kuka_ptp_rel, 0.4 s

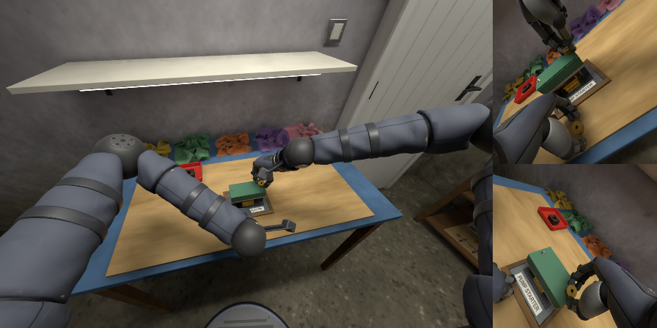R joints 112 36 -124 116 63 -39 60, 511 -71 120, 0 0 -100, 82 57 0, 16, tips 14 30 124, 25 62 125, 6 61 125, -10 42 56, -22 42 51. L joints 90 7 -116 124 48 -93 134, 379 -10 28, -1 0 -100, -98 -17 1, 36, tips 15 -21 124, 24 -72 125, 7 -73 125, -10 -40 66, -21 -39 59. Torso joints 650. Base. Head -2 43. Camera 133 -3 566, 73 -2 -69, -3 -100 0

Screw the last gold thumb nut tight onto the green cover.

R: PTP_REL {A1 -3.89, A2 -10.69, A3 6.45, A4 -0.58, A5 -1.78, A6 -33.04, A7 44.62}
R: GRIP(1.5)
L: PTP_REL {A1 0.03, A2 0.16, A3 -0.02, A4 0.01, A5 -0.03, A6 0.14, A7 -0.10}
L: GRIP(36.0)
